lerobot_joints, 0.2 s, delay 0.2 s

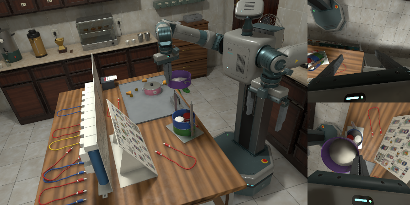R joints 115 10 -94 71 -67 99 -25, 645 0 338, -1 0 -100, 100 -5 -1, 3. L joints -19 123 22 100 120 -85 21, 506 502 305, 0 0 -100, 0 100 0, 128. Torso joints 688. Base. Camera 1219 963 915, -37 -76 -53, -86 49 -11
{"right_j1.pos": 114.7, "right_j2.pos": 9.7, "right_j3.pos": -93.7, "right_j4.pos": 70.7, "right_j5.pos": -66.9, "right_j6.pos": 98.6, "right_j7.pos": -25.3, "right_grip.pos": 3, "left_j1.pos": -18.7, "left_j2.pos": 122.9, "left_j3.pos": 22.0, "left_j4.pos": 100.4, "left_j5.pos": 120.5, "left_j6.pos": -84.7, "left_j7.pos": 20.7, "left_grip.pos": 100, "t1.pos": 688.1, "forward.pos": 0.0, "left.pos": 0.0, "turn_left.pos": 0.0}

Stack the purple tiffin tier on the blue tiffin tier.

{"right_j1.pos": 110.1, "right_j2.pos": 1.5, "right_j3.pos": -94.8, "right_j4.pos": 62.4, "right_j5.pos": -70.3, "right_j6.pos": 95.4, "right_j7.pos": -29.2, "right_grip.pos": 0, "left_j1.pos": -18.6, "left_j2.pos": 123.0, "left_j3.pos": 22.1, "left_j4.pos": 100.5, "left_j5.pos": 120.6, "left_j6.pos": -84.7, "left_j7.pos": 20.9, "left_grip.pos": 100, "t1.pos": 688.1, "forward.pos": 0.1, "left.pos": -0.2, "turn_left.pos": 0.0}
